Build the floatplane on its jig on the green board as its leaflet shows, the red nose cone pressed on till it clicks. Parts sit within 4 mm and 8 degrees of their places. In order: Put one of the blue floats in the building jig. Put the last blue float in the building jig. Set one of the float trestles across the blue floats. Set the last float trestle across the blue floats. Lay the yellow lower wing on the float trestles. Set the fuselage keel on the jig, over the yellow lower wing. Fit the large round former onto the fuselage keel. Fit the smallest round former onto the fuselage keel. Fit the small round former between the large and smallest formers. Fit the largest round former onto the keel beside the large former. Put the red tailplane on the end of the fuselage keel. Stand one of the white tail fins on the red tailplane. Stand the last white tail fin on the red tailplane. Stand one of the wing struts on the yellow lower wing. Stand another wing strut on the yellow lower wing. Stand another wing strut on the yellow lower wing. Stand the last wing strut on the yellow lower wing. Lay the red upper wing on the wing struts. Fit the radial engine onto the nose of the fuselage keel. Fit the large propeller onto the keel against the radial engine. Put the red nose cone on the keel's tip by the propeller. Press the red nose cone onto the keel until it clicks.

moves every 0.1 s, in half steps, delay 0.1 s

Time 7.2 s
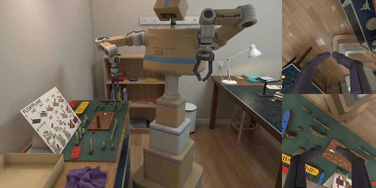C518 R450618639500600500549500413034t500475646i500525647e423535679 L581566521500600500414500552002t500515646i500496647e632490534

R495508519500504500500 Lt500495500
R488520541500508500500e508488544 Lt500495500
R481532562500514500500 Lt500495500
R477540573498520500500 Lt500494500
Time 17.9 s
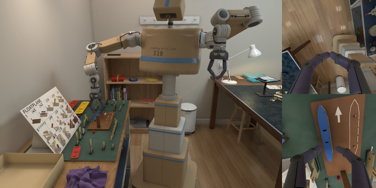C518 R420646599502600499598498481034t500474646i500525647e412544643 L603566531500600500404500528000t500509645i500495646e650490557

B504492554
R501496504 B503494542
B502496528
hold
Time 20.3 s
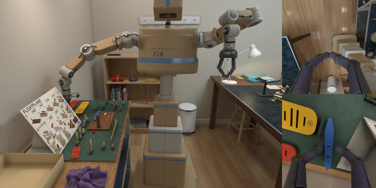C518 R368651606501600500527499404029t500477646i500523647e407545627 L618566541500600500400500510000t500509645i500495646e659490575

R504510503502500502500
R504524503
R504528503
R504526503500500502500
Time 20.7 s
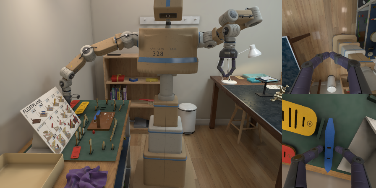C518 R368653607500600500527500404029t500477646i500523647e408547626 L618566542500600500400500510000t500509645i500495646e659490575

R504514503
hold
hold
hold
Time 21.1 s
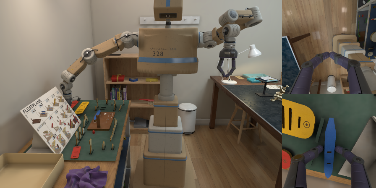C518 R369657607500600500527500404029t500477646i500523647e410551624 L618566542500600500400500510000t500509645i500495646e659490575

hold
Rt500505500i500494500
hold
Rt500505500i500494499
Rt500501500i500498499
R504496503t500511496i500482493
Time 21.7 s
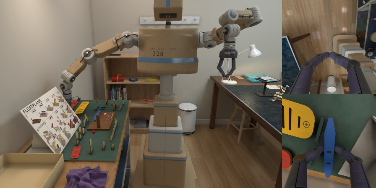C518 R368657607499600500527500404022t500481646i500519647e410551624 L618566542500600500400500510000t500509645i500495646e659490575

Rt500523489i500466482
Rt500531483i500457472
Ri500458473
R504492503
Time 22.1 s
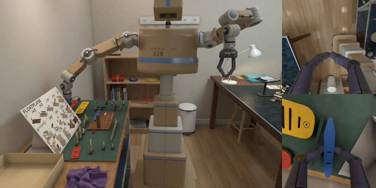C518 R369657607499600500527500404018t500483645i500517646e410551624 L618566542500600500400500510000t500509645i500495646e659490575

R504484503
R503470505500488500500
R504456511500466500500
R509452522500450500500
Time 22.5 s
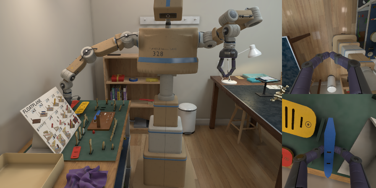C518 R369655607499600500530501405017t500483645i500517646e408548626 L618566542500600500400500510000t500509645i500495646e659490575

R517458533500442500500
R522466540500438498500
R526476542500438498500
R529484539500438500500
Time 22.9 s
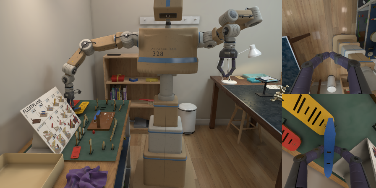C518 R371646613499600500567501426017t500483645i500517646e404535636 L618566542500600500400500510000t500509645i500495646e659490575

R533488537500436500500
R536490530500438498500
R539490522500438498500
R542488516500436500500
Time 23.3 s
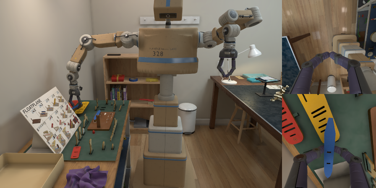C518 R378644620499600500593501464017t500483645i500517646e404528642 L618566542500600500400500510000t500509645i500495646e659490575

R543488509500436500500
R540486500500438498500
R539486494500438498500e500492510
R540486490500438500500e500492510
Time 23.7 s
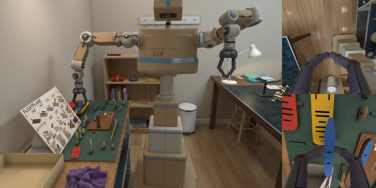C518 R386642622499600500599501511017t500483645i500517646e404523645 L618566542500600500400500510000t500509645i500495646e659490575

R538486488500438500500e501494506
R537484485502438498500e500496502
R537486481502438498500
R536486479500436500500
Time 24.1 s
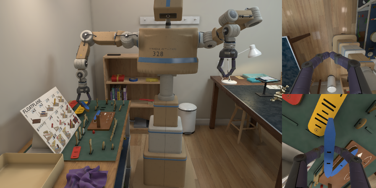C518 R394640620499600501584500555017t500483645i500517646e404522647 L618566542500600500400500510000t500509645i500495646e659490575

R535488481500438500500
R535490481500438500500
R537490481500438498500
R537492481500438498500
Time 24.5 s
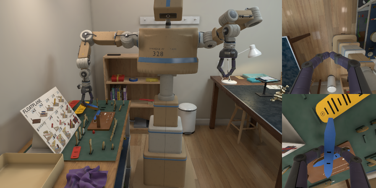C518 R402638615499600500549500587017t500483645i500517646e404522646 L618566542500600500400500510000t500509645i500495646e659490575

R538494479500438500500
R537496481500438500500
R539496482500436500500
R539498484500438500500
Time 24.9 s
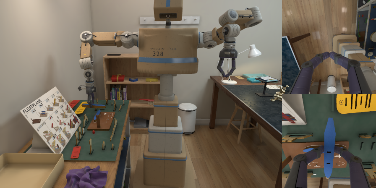C518 R410637610499600501503499600017t500483645i500517646e404524644 L618566542500600500400500510000t500509645i500495646e659490575

R541502486500438500500
R542506488500438500500
R542508488500438500500
R544512490500436500500
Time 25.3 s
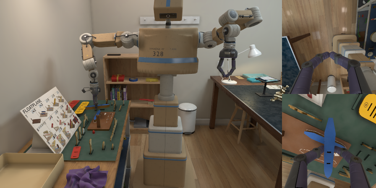C518 R418638607499600500458499591017t500483645i500517646e403528641 L618566542500600500400500510000t500509645i500495646e659490575

R544514492500438498500
R546516493500438498500
R546518493500438500500
R545522495500438500500
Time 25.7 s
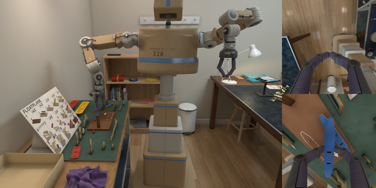C518 R428641605500600500420500560017t500483645i500517646e404534637 L618566542500600500400500510000t500509645i500495646e659490575

R547524495500438500500e509536465
R550524493500440500500
R544522490500448500500
R533516497500464500500
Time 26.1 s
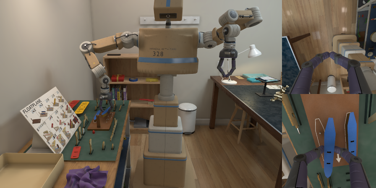C518 R438647603499600500402499518017t500483645i500517646e406541630 L618566542500600500400500510000t500509645i500495646e659490575

R516506500500484500500
hold
hold
hold
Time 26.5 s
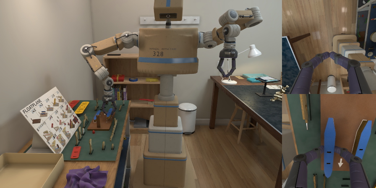C518 R442650602499600501400499501017t500483645i500517646e407545627 L618566542500600500400500510000t500509645i500495646e659490575

R500508502
R498518500502502500500
R498520500
R500514502502500500500
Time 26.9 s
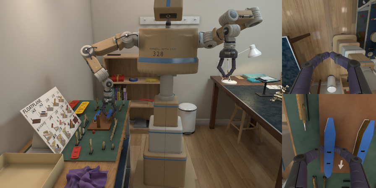C518 R441653602500600502400499502017t500483645i500517646e408546627 L618566542500600500400500510000t500509645i500495646e659490575

R500508502
hold
hold
hold
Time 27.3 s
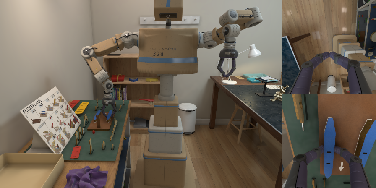C518 R441654602499600502400499502018t500483645i500517646e408548626 L618566542500600500400500510000t500509645i500495646e659490575

Rt500516494i500476490
Rt500501500i500499500
Rt500498500i500502500
Rt500496500i500504500
Rt500495500i500505500
R502498502t500494500i500505500
Rt500497500
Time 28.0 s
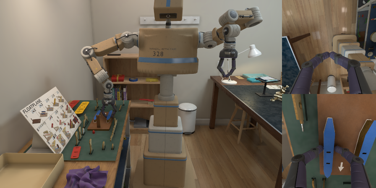C518 R441654602499600502400499502028t500477646i500522647e408548626 L618566542500600500400500510000t500509645i500495646e659490575

hold
R502488502
R502472500
R498464498500514500500
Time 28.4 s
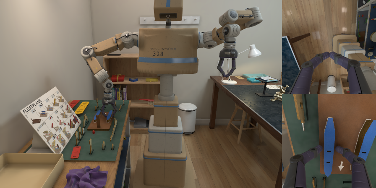C518 R441653602499600502400499502033t500475646i500524647e408548626 L618566542500600500400500510000t500509645i500495646e659490575

R490464497500536500500
R483470493500552500500
R475476488500562502500
R472482486500566502500
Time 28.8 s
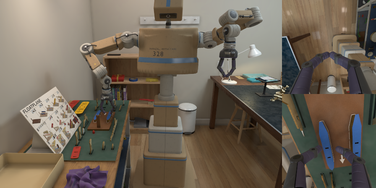C518 R439646601500600502405499530033t500475646i500524647e406543628 L618566542500600500400500510000t500509645i500495646e659490575

R470486485500568502500
R474488486500566502500
R474490486500566502500
R474490486498564502500
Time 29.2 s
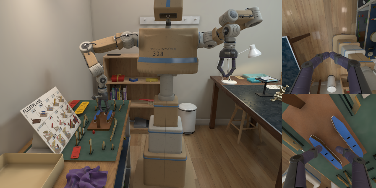C518 R432644597500600502432498573033t500475646i500524647e406541629 L618566542500600500400500510000t500509645i500495646e659490575

R474490488498564502500
R474490488500568502500
R475488488500568500500
R477488488498566500500
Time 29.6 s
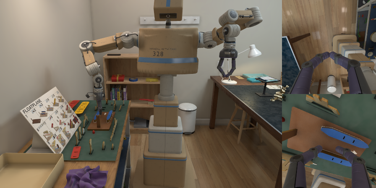C518 R426642594500600501475499597033t500475646i500524647e405539630 L618566542500600500400500510000t500509645i500495646e659490575

R477488488500566502500
R477488488500566502500
R476486486500566502500
R475486488500568502500
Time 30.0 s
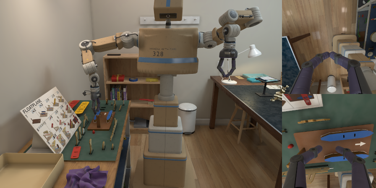C518 R422640591500600501518499598033t500475646i500524647e405538630 L618566542500600500400500510000t500509645i500495646e659490575

R477486488498566500500
R477486488498566500500
R477486488500564502500
R474486486500566502500
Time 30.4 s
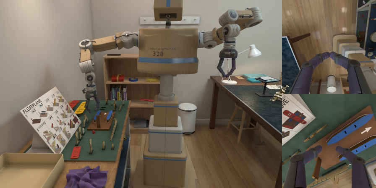C518 R416638588500600500568500574033t500475646i500524647e405537631 L618566542500600500400500510000t500509645i500495646e659490575

R474488486500566500500
R472490486500566500500
R470494485500566500500
R468496485498562502500
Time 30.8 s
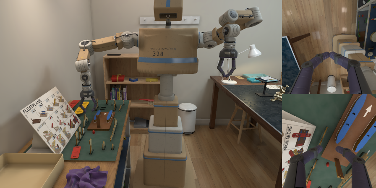C518 R409636584500600501595499532033t500475646i500524647e405537629 L618566542500600500400500510000t500509645i500495646e659490575

R470498485498554502500e502502484
R479500491500536502500
R490498497500518500500
R502496502500504500500
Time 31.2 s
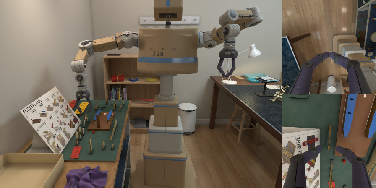C518 R404636581500600500600500498033t500475646i500524647e405538627 L618566542500600500400500510000t500509645i500495646e659490575

R504496503
hold
R502504500t500504500i500495500
R502518502
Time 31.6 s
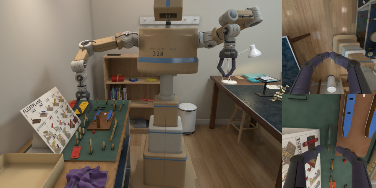C518 R404636581500600500600500498033t500475646i500524647e405538627 L618566542500600500400500510000t500509645i500495646e659490575

R502528502t500504500i500495500
R504530503500498502500t500504500i500496500
R504522503t500502500i500495499
Rt500511497i500483494
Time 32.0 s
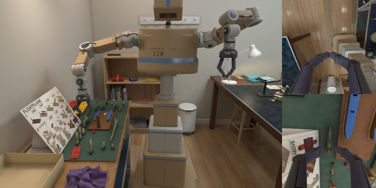C518 R404643581500600500600500499021t500481646i500518647e406541625 L618566542500600500400500510000t500509645i500495646e659490575

Rt500503499i500494498
Rt500509497i500487495 Li500503499
Rt500495502i500508503
Rt500500502i500502503
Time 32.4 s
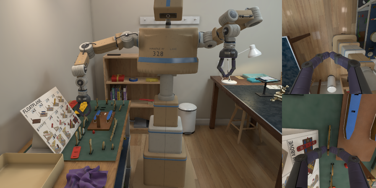C518 R404643581499600500600501499002t500488643i500507643e406541625 L618566542500600500400500510000t500509645i500495646e659490575

Rt500501500i500499500 Lt500499499
Rt500515493i500478489
Rt500503501i500498501
Rt500500501i500501501 Lt500498500
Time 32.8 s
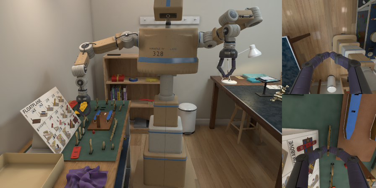C518 R404643581499600500600501499000t500490643i500505643e406541625 L618566542500600500400500510000t500509645i500495646e659490575

Rt500511495i500484492
Rt500523486i500468478
Rt500525484i500465474
R502490502t500526484i500465474 Lt500498499
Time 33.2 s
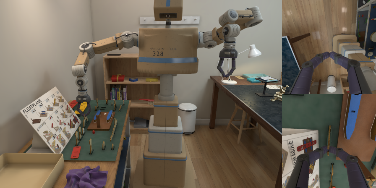C518 R404643581499600500600501499000t500491644i500505643e406541625 L618566542500600500400500510000t500509645i500495646e659490575

R502476502i500465475
R506462501500488500500t500525485
R514452500500466500500
R525452498500448500500
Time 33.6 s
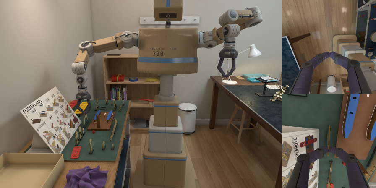C518 R404638581499600500600501505000t500492644i500505643e406539626 L618566542500600500400500510000t500509645i500495646e659490575

R537460494502438500500
R544468492502436500500
R544472492502436498500 Lt500498499
R544474490502436498500
